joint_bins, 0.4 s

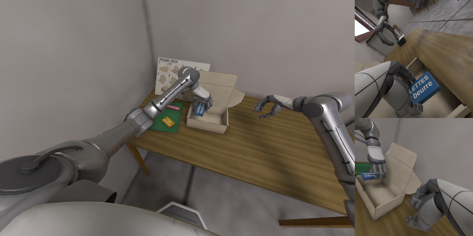R joints 31 46 -13 110 64 -72 15, 675 -262 1002, 4 30 -95, 88 44 17, 26, tips 15 29 134, 25 71 136, 6 72 136, -11 73 131. L joints 52 18 -25 81 67 -89 -50, 708 41 932, 12 0 -99, 6 100 0, 50, tips 13 -17 134, 25 -83 136, 6 -83 135, -12 -83 131. Torso joints 743. Base. Head 17 47. Camera 133 22 1440, 65 20 -74, 29 -96 0

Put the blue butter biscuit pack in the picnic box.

128 128 128 128 127 128 128 64 128 128 128 128 128 128 128 128 128 128 128 128 139 111 104 109 116 157 149 87 128 128 128 128 128 128 128 128 128 128 128 128 129 128 128 128 128 128
